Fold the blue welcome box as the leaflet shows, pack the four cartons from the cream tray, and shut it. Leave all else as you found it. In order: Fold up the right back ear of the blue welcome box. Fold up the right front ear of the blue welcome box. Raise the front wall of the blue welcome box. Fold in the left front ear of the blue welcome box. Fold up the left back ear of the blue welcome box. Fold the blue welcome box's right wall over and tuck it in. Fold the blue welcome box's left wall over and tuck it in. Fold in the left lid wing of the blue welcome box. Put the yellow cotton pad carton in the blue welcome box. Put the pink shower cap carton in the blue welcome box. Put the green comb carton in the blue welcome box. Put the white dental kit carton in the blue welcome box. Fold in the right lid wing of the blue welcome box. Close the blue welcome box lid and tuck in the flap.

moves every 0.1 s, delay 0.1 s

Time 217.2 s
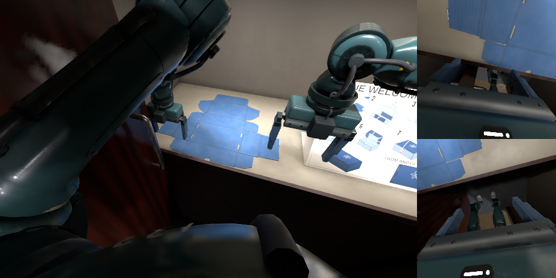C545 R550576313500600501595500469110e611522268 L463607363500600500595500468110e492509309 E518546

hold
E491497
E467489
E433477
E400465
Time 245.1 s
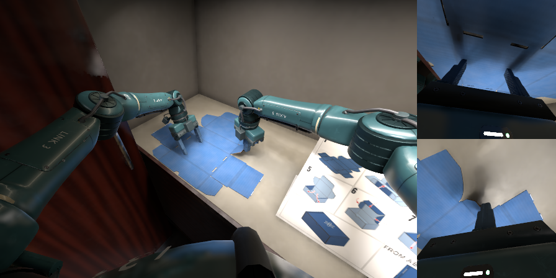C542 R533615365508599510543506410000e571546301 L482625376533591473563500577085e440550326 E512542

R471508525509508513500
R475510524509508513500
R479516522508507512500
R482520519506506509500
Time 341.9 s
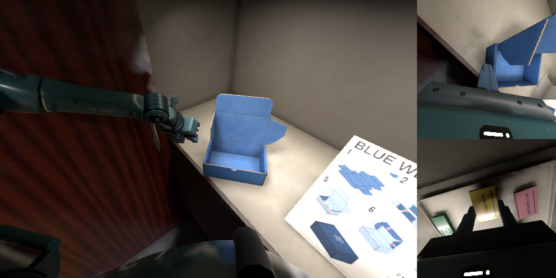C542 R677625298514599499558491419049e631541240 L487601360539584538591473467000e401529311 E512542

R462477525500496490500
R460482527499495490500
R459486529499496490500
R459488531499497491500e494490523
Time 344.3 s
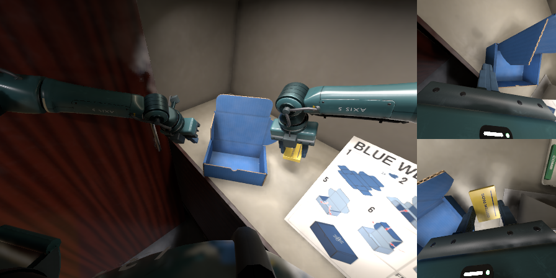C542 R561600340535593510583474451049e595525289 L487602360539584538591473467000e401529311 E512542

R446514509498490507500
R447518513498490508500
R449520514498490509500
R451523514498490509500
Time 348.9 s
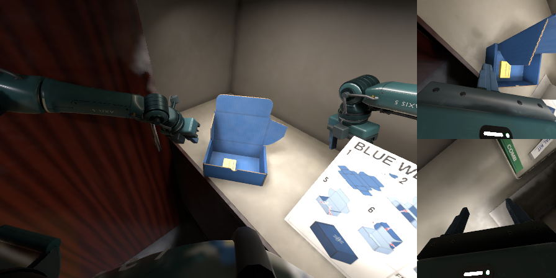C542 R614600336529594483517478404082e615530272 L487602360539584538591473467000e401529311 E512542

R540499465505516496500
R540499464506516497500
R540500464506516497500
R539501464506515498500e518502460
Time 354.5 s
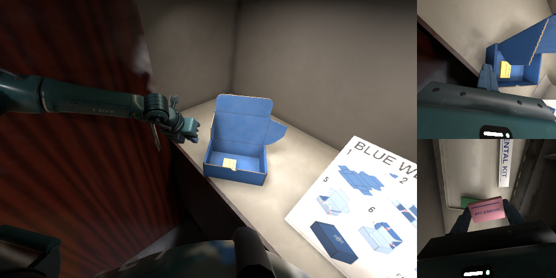C542 R646612311508599489451494413068e630536245 L487601360539584538591473467000e401529311 E512542

R463491536497489499500
R462490538497489499500
R462490537497489499500
R462490535497489499500
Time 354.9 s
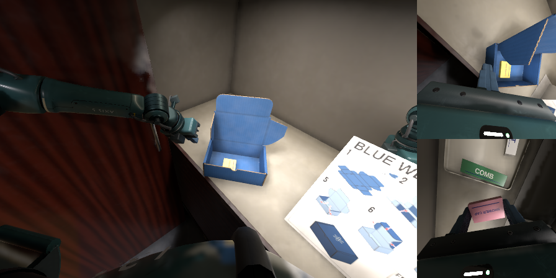C542 R630609326512598486465491407068e623533261 L487601360539584538591473467000e401529311 E512542

R461490534497489499500
R460490532497489499500
R457490530497489499500
R454490525498490499500
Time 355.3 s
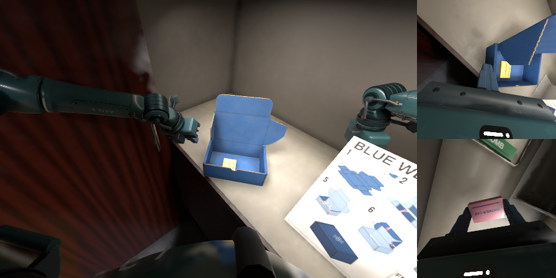C542 R612604340516597483481486403068e612532276 L487601360539584538591473467000e401529311 E512542

R452490521499491500500
R450490515500492501500
R448491508501493501500e482490514
R448491498502495501500
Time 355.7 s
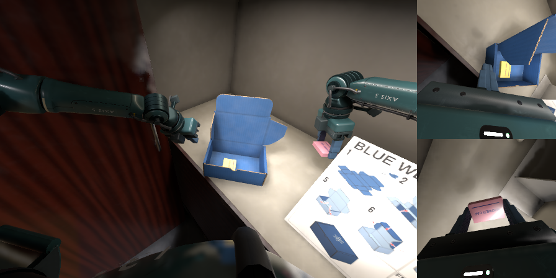C542 R591600347517597485492486401068e603530284 L487601360539584538591473467000e401529311 E512542

R448492491503497501500
R448494487504498501500
R448497487504500501500
R447499490505501502500
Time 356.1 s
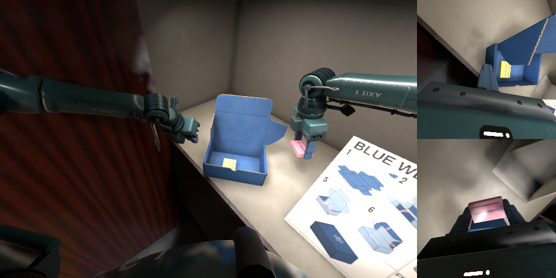C542 R569598342517598491496492400068e600526285 L487601360539584538591473467000e401529311 E512542

R448503494505503502500
R448509502506506501500
R450516509505508501500
R453523515505509501500
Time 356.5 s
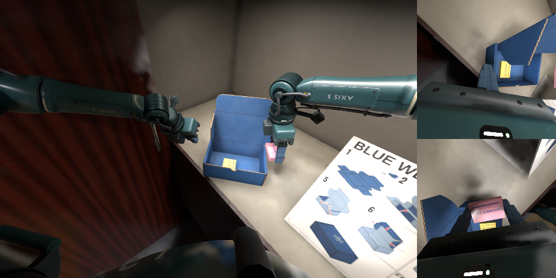C542 R547601342514599498488499401068e591527292 L487601360539584538591473467000e401529311 E512542

R460530517504508501500
R473540515501505501500
R486546512499503501500
R495545507499501501500
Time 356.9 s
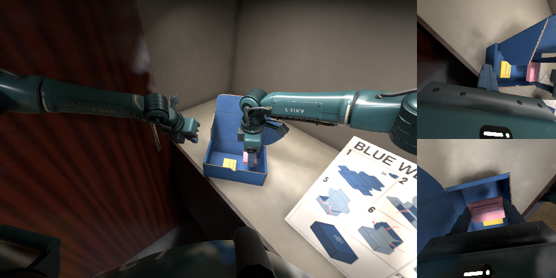C542 R535617348513599498480501402068e578538298 L487601360539584538591473467000e401529311 E512542

R499538503e490521503
R501527501e493513502
R500519500
R501510501
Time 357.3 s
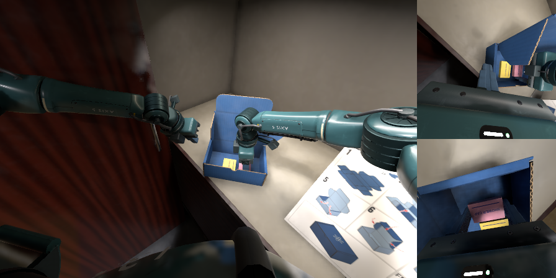C542 R534630349512599498480500402068e574545299 L487602360539584538591473467000e401529311 E512542

hold
hold
hold
R500500500500500500510
R500500500500500500507
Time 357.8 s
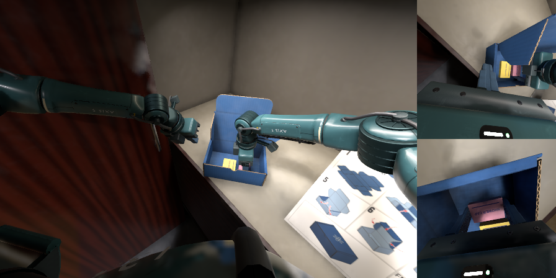C542 R534631349512599498480501402068e574546299 L487602360539584538591473467000e401529311 E512542

hold
hold
R500492499
R500479499
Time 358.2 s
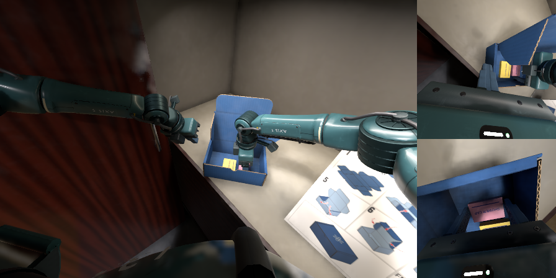C542 R534631349512599498480500402075e574545299 L487602360539584538591473467000e401529311 E512542

R501464499
R503455498500499500500
R510454493500496498500
R520458485499492496500
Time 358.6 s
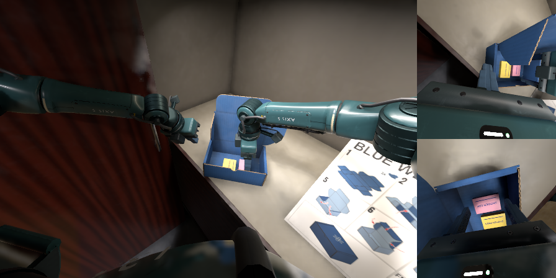C542 R535615348512599499481501402075e579535297 L487602360539584538591473467000e401529311 E512542

R531467478497489494500
R539477475496487493500
R546486481495487493500
R551491492496490494500e525489484
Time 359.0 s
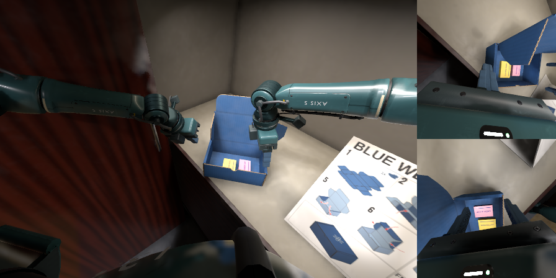C542 R549602340521598498497499400075e592526291 L487602360539584538591473467000e401529311 E512542

R554494504497493495500
R553497511497496497500
R552498516498498498500
R552499518499498498500
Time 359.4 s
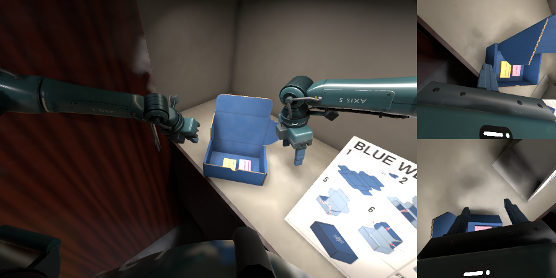C542 R571599342527596496506494400075e600525285 L487601360539584538591473467000e401529311 E512542

R551500517
R551501513500497500500
R552502507501495501500
R553502499501493502500
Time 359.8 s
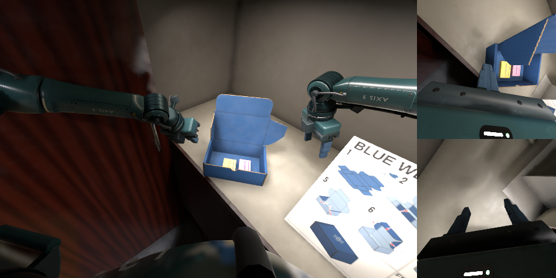C542 R593600348528596497510493401075e606527281 L487601360539584538591473467000e401529311 E512542

R553503492502492502500
R550504485503491503500e528500470
R547504479503489504500
R544504474503488505500
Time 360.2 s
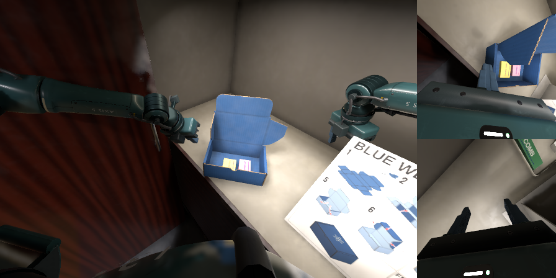C542 R615601344525597503523497403075e617528269 L487602360539584538591473467000e401529311 E512542

R542506471503487505500
R540507468504487506500
R539509467504487507500
R537510467503488507500
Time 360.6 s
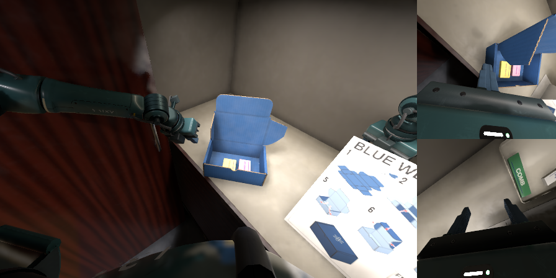C542 R632604331515598511541504409075e628532249 L487602360539584538591473467000e401529311 E512542

R535514467503488508500
R533517469503489510500
R528520471502490511500
R520521476501492511500
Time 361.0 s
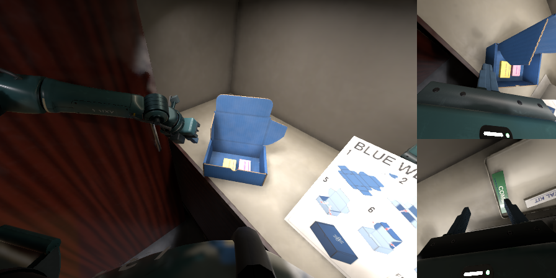C542 R647610318500599517554514417075e632538236 L487602360539584538591473467000e401529311 E512542

R512517484500495509500
R506508493
hold
hold
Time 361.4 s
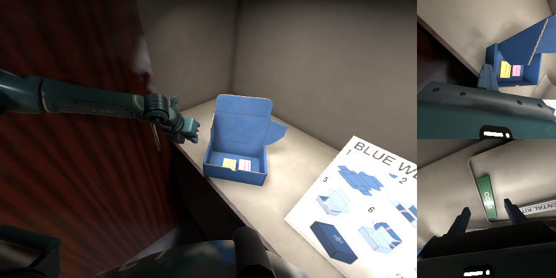C542 R652616312489598516557520420075e632540235 L487602360539584538591473467000e401529311 E512542

R499514501499500500485
R500527501
R500530501
R500523500500500499500e499504509
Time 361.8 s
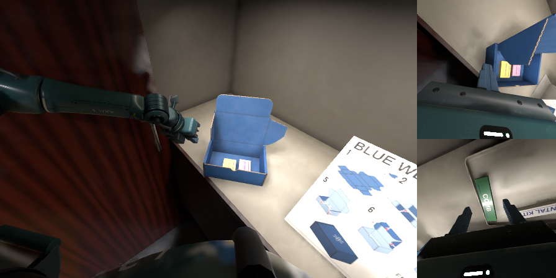C542 R651623312488598515557519420062e631542238 L487602360539584538591473467000e401529311 E512542

R500519500
R500516501
R500510500
hold
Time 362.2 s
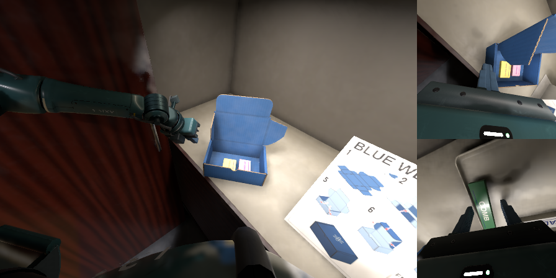C542 R652629312489598515557519420060e631543241 L487602360539584538591473467000e401529311 E512542

hold
R500502500500500501496
R500499500
R500498500
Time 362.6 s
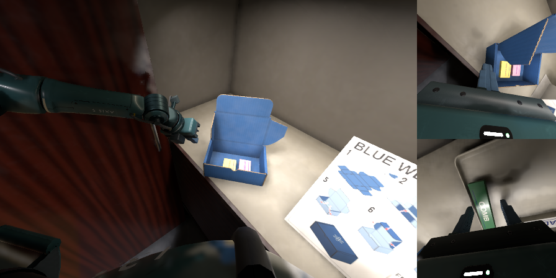C542 R652629312489598515557518420056e631543241 L487602360539584538591473467000e401529311 E512542

R500498500501500500496
hold
R500500500500500500496
hold
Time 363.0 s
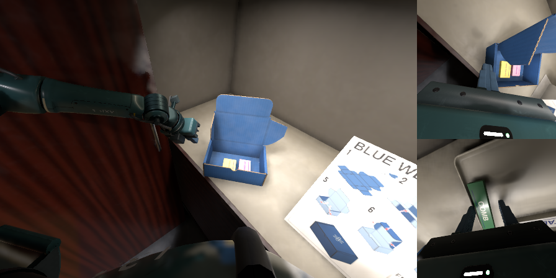C542 R651629312489598515557519420048e631543240 L487602360539584538591473467000e401529311 E512542

R500500500500500500496
hold
R500500500500500500496
hold
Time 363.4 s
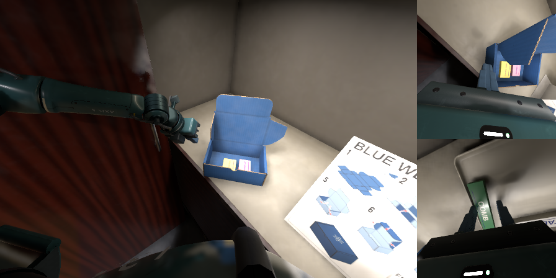C542 R651629312489598515557519420044e631543240 L487602360539584538591473467000e401529311 E512542

R500500500500500500496
hold
R500500499500500500496
hold
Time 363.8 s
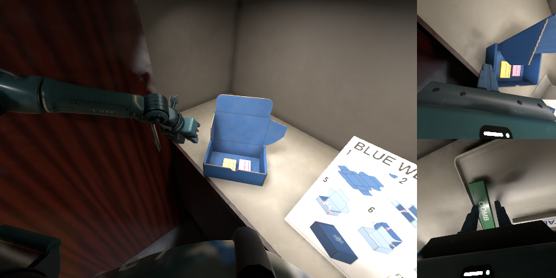C542 R651629312489598515557519420033e631543240 L487602360539584538591473467000e401529311 E512542

R500501500500500500496
hold
R500501500500500500533
hold
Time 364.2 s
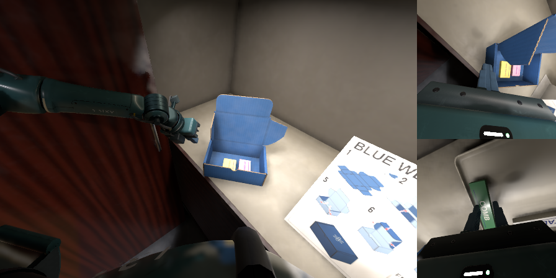C542 R651629312489598516557519420030e631543240 L487602360539584538591473467000e401529311 E512542

hold
hold
hold
hold
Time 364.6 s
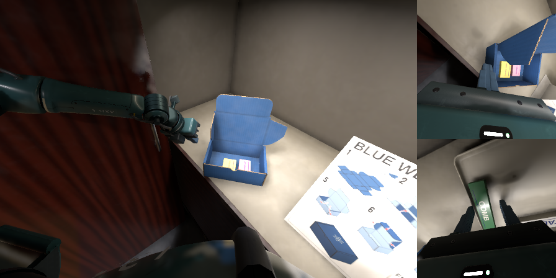C542 R651629312489598515557519420061e631543240 L487602360539584538591473467000e401529311 E512542

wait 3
R500501500
R500502500
hold
hold
R500501500500500500496
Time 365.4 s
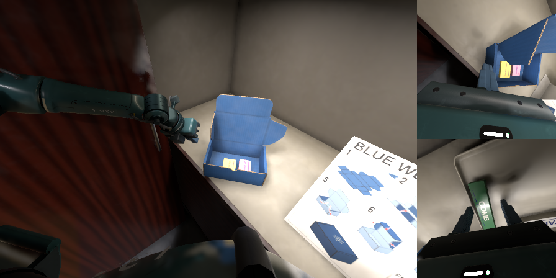C542 R651629312489598515557519420061e631543240 L487602360539584538591473467000e401529311 E512542

hold
R500501500500500500496
hold
R500500500500500500496
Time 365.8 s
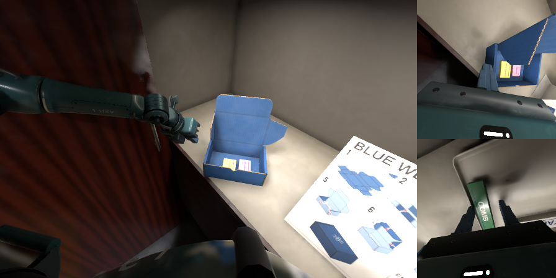C542 R651630312489598515558519420053e631543240 L487602360539584538591473467000e401529311 E512542

hold
R500500500500500500496
hold
R501500500500500500496
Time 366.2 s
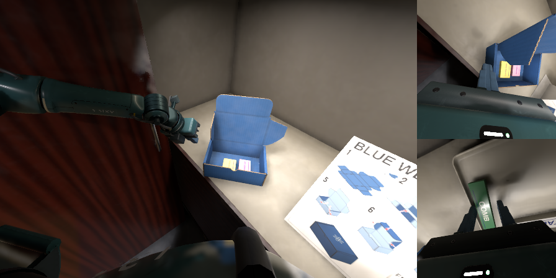C542 R651630312489598515558518420045e631543240 L487602360539584538591473467000e401529311 E512542

hold
R500500500500500500496
hold
R500500500500500500496
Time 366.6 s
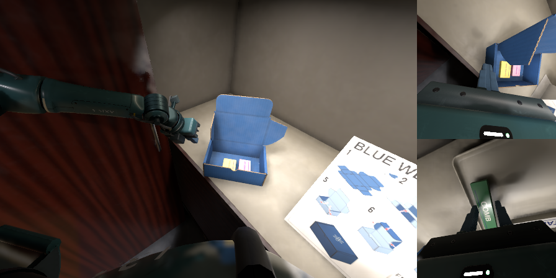C542 R651630312489598515558518420037e631543240 L487602360539584538591473467000e401529311 E512542

hold
R500500500500500500496
hold
R500500500500500500496
R500500500500500500505
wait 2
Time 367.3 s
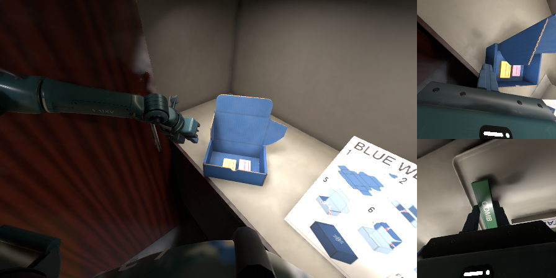C542 R652630312489598515558519420032e631543240 L487602360539584538591473467000e401529311 E512542

R500501500
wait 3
R497490503
R492479508499501500500
R483474517498503500500
R473478526497504500500
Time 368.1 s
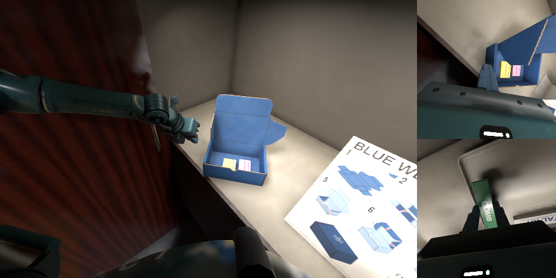C542 R649624314490598515557518420032e631541241 L487602360539584538591473467000e401529311 E512542

R465484534497504499500
R462490535496505499500e489492532
R458491534495506499500e486490535
R458489532495507498500
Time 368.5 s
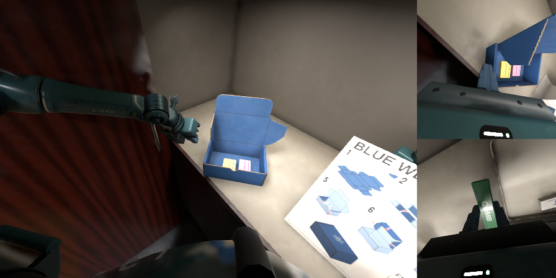C542 R637618326491599511552514416032e628539250 L487602360539584538591473467000e401529311 E512542

R456488529495507498500
R455486527495507498500
R454486525495507497500
R454485523495508497500
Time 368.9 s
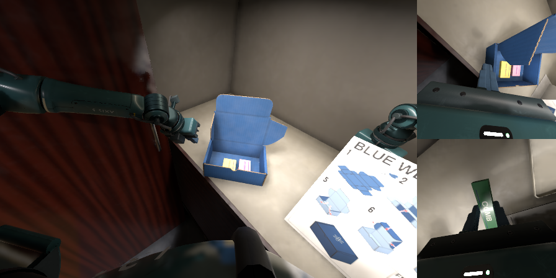C542 R616612340496600504542505409032e619534268 L487602360539584538591473467000e401529311 E512542

R453485519495508498500e475488529
R450485514496508498500
R449487507496507498500
R446488501496507500500
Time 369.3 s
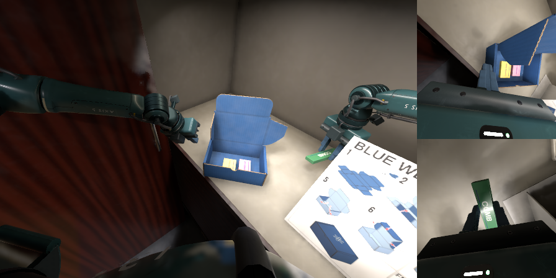C542 R595606347500600497531498405032e609529279 L487601360539584538591473467000e401529311 E512542

R446489494497507501500
R446491488499507502500
R447493487500508502500
R446495489501509501500e486489509
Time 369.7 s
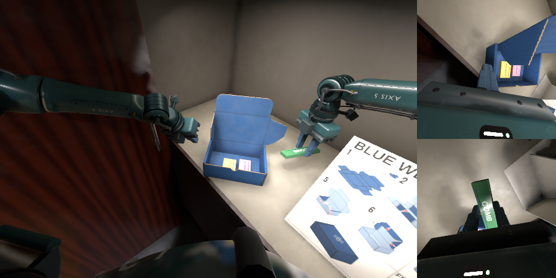C542 R572602344498600495521495402032e604525282 L487601360539584538591473467000e401529311 E512542

R447497495502510500500e481490512
R445498499503512500500e476492515
R445499505504514500500e471494517
R446502509505515499500e465495519
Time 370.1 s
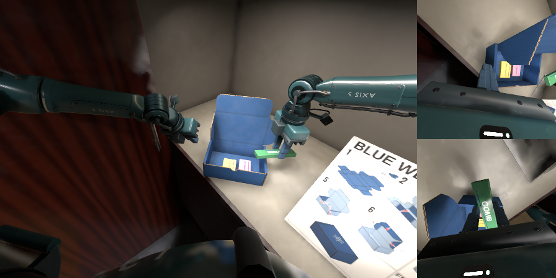C542 R549601343497600498505499400032e594522288 L487602360539584538591473467000e401529311 E512542

R447507513507515499500
R451515514507515499500
R469530512505511498500
R487543509502507498500
